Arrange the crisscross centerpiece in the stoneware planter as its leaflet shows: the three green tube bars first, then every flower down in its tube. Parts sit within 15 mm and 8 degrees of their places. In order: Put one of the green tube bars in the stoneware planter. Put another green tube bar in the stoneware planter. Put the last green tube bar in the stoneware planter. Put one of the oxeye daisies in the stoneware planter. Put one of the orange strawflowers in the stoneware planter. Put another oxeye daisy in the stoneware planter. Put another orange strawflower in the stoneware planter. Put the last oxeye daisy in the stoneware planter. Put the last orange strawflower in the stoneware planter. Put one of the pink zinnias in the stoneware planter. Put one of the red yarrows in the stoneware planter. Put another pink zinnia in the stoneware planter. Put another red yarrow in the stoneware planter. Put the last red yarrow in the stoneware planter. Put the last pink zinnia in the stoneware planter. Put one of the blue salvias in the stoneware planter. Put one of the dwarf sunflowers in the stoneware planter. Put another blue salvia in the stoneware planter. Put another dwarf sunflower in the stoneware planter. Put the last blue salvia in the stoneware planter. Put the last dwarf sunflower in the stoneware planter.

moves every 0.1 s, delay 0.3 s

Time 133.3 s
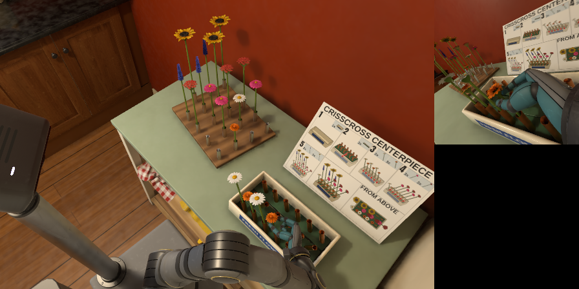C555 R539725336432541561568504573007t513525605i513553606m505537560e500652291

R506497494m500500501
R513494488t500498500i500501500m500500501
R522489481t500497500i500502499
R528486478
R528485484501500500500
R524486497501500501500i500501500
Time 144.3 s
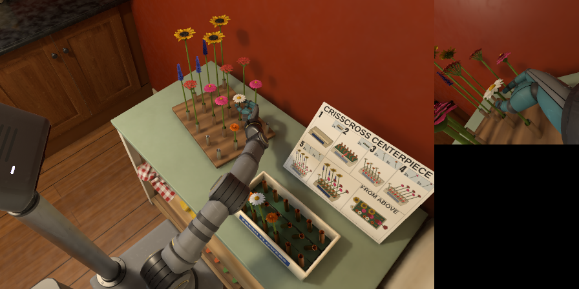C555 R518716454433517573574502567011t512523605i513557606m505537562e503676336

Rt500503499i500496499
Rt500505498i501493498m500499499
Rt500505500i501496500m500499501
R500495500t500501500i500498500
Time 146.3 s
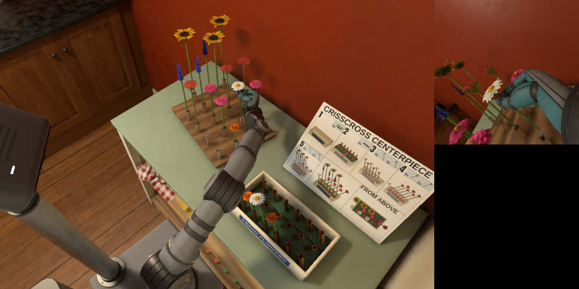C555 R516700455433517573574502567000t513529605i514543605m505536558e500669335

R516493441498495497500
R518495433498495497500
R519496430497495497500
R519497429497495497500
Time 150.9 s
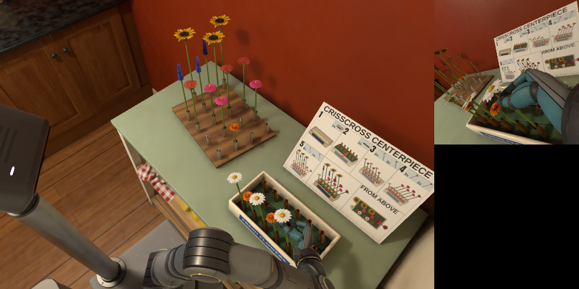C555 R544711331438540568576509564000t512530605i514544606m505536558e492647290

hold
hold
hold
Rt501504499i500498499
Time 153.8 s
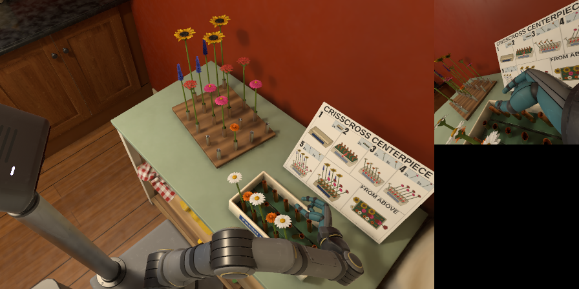C555 R558707344430533564570511571011t513522605i513556605m506536562e504654293

R475513572503490504500
R472515571503490504500e511518531
R470517569503489504500
R469519568503489504500
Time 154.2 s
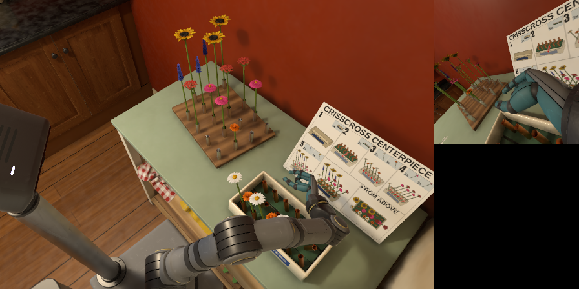C555 R551709370423528557562511578011t513522605i513556605m506536562e506657300

R467521567503488504500
R466521567504488504500
R465521566504488504500
R465521564504488504500
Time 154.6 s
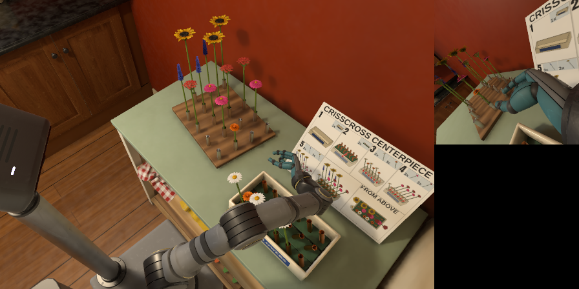C555 R543713389416523549552511584011t513522605i513556605m506536562e510663310

R467519557503489504500
R470515546503490503500
R478510531502493502500
R487505516
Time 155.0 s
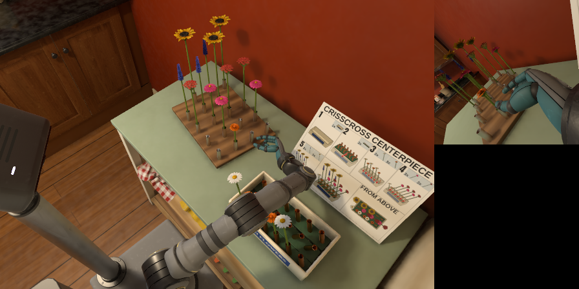C555 R530720413408517536538509592011t513522605i513556605m506536562e513675322

hold
R499500501
hold
hold
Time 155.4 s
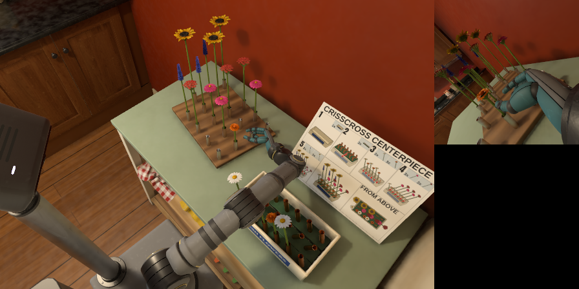C555 R523724422405514529530508595011t513522605i513556605m506536562e513685330

hold
hold
hold
R500499499
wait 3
R493500501
R486501503
R480501505
R478501506
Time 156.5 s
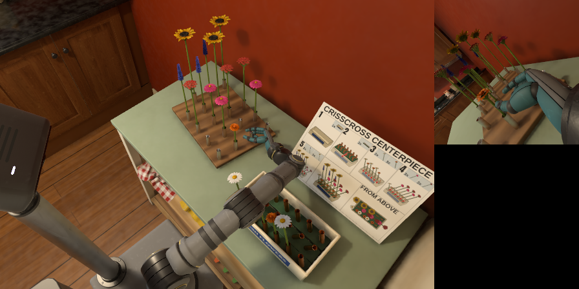C555 R523724422405514529531508595011t513522605i513556605m506536562e513685330

R478501507
R480501506
R486501504
hold
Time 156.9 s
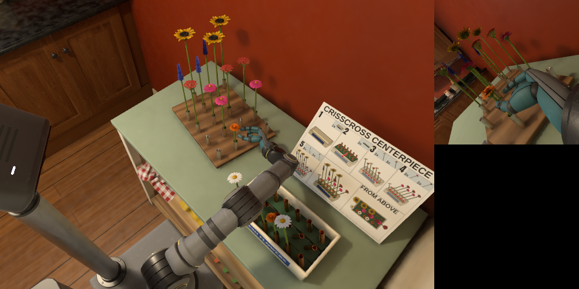C555 R518724424405514529531508595011t513522605i513556605m506536562e512682330

hold
R499500500t500504500i500498500
Rt500506500i500496500
Rt500506500i500496500
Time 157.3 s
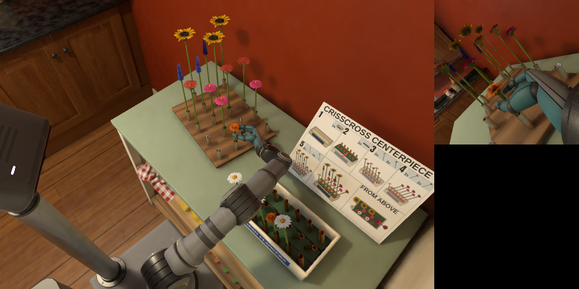C555 R513725426405514529531508595011t513522605i513556605m506536562e510680331

Rt500506500i500495500
Rt500505500i500495500
Ri501495500
Rt500505499i500496499m500500499
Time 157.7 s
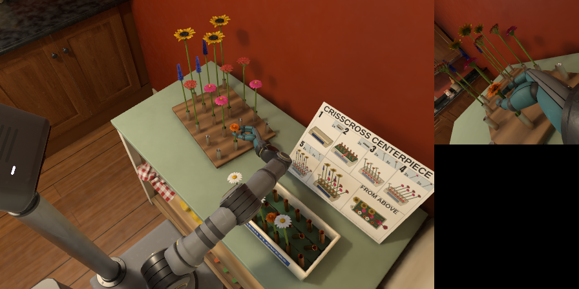C555 R513725426405514529530508595004t513528605i513552605m506536562e510680331

Rt500505498i500496498m500500498
Rt500503499i500498499m499500500
R500495500t500504499i500496499m500500499
R500491500m500500498
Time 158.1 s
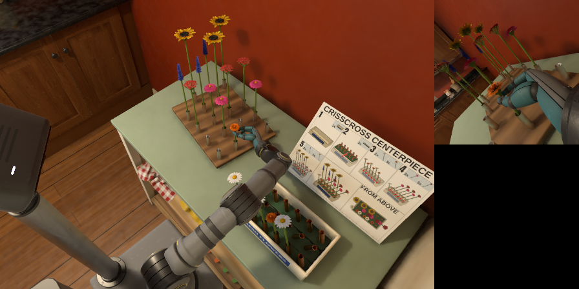C555 R513725426405514529530508595000t513532605i513548605m506536562e510680331

R500487501
R499486501i501496499m500500498
hold
R500493500
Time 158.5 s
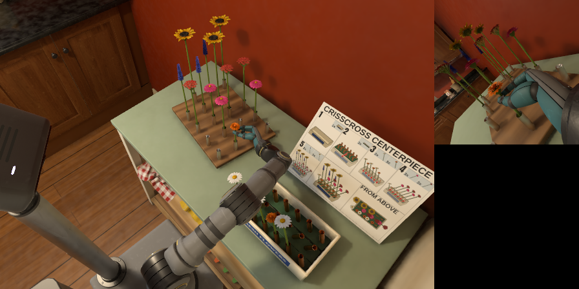C555 R513723426405514529530508595000t513533605i513547605m505537560e510679331

Rm500500498
hold
hold
hold
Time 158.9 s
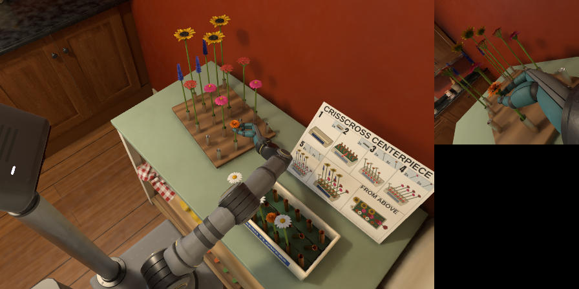C555 R512720426405514529530508595000t513533605i514547605m505537559e509678330

R499490501
R498479502
R497466503
R497460503
R500463500500502500500
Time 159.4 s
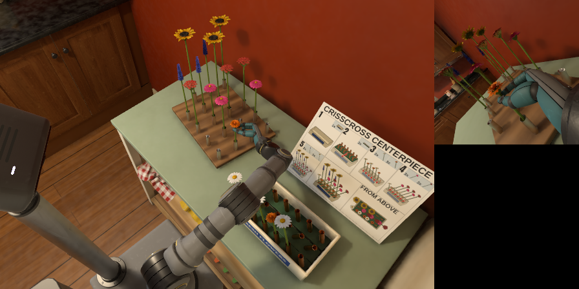C555 R512720426405514529530508595000t513533605i514547605m505537557e509677330

R503471494500504499500
R511479479500507498500e491472482
R519483464500510497500
R527486449500511496500
